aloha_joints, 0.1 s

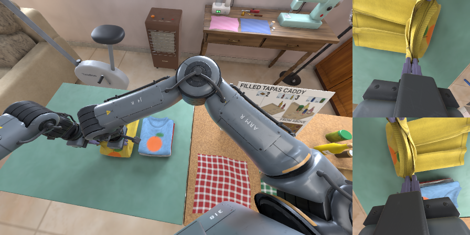R joints 100 -9 -107 79 -67 9 120, 457 136 913, 7 11 -99, 86 -51 0, 6. L joints 108 38 -122 92 -68 15 23, 526 258 913, -3 -3 -100, -86 50 1, 7. Torso joints 377. Camera 214 -28 1489, 38 -20 -90, -46 -89 0
[1.877, 0.662, -2.123, 1.611, -1.193, 0.267, 0.398, 0.07, 1.738, -0.151, -1.866, 1.379, -1.171, 0.155, 2.090, 0.06, 0.377]

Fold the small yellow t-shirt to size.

[1.862, 0.615, -2.118, 1.546, -1.189, 0.280, 0.387, 0.07, 1.739, -0.137, -1.878, 1.356, -1.167, 0.161, 2.055, 0.07, 0.377]
